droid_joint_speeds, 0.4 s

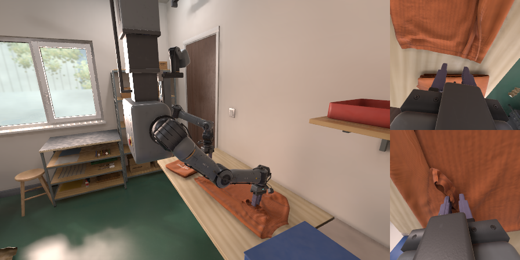R joints 39 -2 -1 41 -30 -93 -65, 576 -189 831, -20 -2 -98, 97 11 -20, 22. L joints 83 43 -106 90 -70 -4 53, 499 272 941, -1 -1 -100, -99 -12 1, 38. Torso joints 523. Base. Camera -182 -924 1587, 42 87 -27, 90 -44 -2

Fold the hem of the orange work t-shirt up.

[-0.01, 0.00, 0.00, 0.05, -0.01, 0.01, 0.01, 0.68, 0.00, 0.00, 0.00, 0.00, 0.00, 0.00, 0.00, 0.60, 0.000, 0.000, 0.000, 0.000]
